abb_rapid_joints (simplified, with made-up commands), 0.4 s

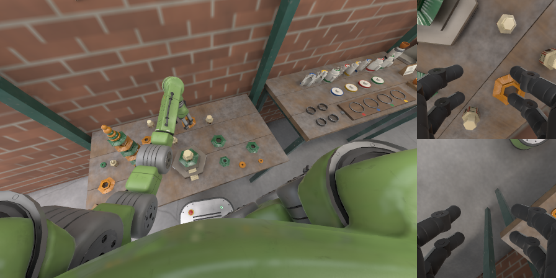R joints 74 -42 82 73 119 149 -9, 168 -504 193, 0 0 -100, 58 81 0, 57, tips 18 -37 146, 18 36 147, -18 36 146, -18 -36 147. L joints -14 18 45 42 49 -133 -71, 586 67 177, -1 0 -100, 70 71 0, 53, tips 19 34 147, 18 -35 147, -18 -35 147, -18 35 147. Torso joints 703. Base. Camera 97 -11 832, 48 -7 -87, -15 -99 0
T_ROB_R: MoveAbsJ [74.2,-42.2,82.0,73.1,119.4,148.7,-9.2], v10, fine, tool0;
T_ROB_R: g_MoveTo 57.0;
T_ROB_R: Set_thumb [18.1,-36.7,146.4];
T_ROB_R: Set_index [18.4,36.3,146.5];
T_ROB_R: Set_middle [-18.4,36.3,146.5];
T_ROB_R: Set_ring [-18.4,-36.2,146.5];
T_ROB_L: MoveAbsJ [-14.4,18.3,44.5,42.2,49.2,-133.3,-71.2], v10, fine, tool0;
T_ROB_L: g_MoveTo 52.9;
T_ROB_L: Set_thumb [18.8,34.1,146.5];
T_ROB_L: Set_index [18.4,-34.7,146.6];
T_ROB_L: Set_middle [-18.4,-34.6,146.9];
T_ROB_L: Set_ring [-18.4,35.0,146.9];
Set_torso [702.9];
Set_base [0.0,0.0,0.0];

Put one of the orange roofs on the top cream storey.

T_ROB_R: MoveAbsJ [74.5,-42.4,82.1,73.2,119.5,148.7,-9.4], v300, fine, tool0;
T_ROB_R: g_MoveTo 57.4;
T_ROB_R: Set_index [18.4,36.4,146.5];
T_ROB_R: Set_middle [-18.4,37.1,146.5];
T_ROB_R: Set_ring [-18.4,-37.2,146.6];
T_ROB_L: MoveAbsJ [-14.4,17.8,45.0,42.4,49.4,-133.6,-70.9], v300, fine, tool0;
T_ROB_L: g_MoveTo 52.7;
T_ROB_L: Set_thumb [18.8,33.8,146.6];
T_ROB_L: Set_index [18.4,-34.8,146.5];
T_ROB_L: Set_middle [-18.4,-34.5,146.9];
T_ROB_L: Set_ring [-18.4,34.9,147.0];
Set_base [84.8,7.2,0.1];
